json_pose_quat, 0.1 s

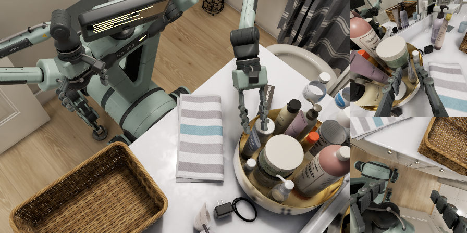R 230 -246 171, 21 -9 -97, 9 -99 11, 116. L 621 37 163, 67 -41 -62, -52 -85 0, 37. Camera 760 -419 1016, -33 32 -89, 69 72 1
{"right": {"position": [0.230, -0.246, 0.171], "rotation": [0.053, 0.992, 0.051, 0.103], "gripper": 0.116}, "left": {"position": [0.621, 0.037, 0.163], "rotation": [0.118, 0.866, -0.246, 0.419], "gripper": 0.037}}

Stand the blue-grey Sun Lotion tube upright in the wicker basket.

{"left": {"position": [0.629, 0.030, 0.141]}}
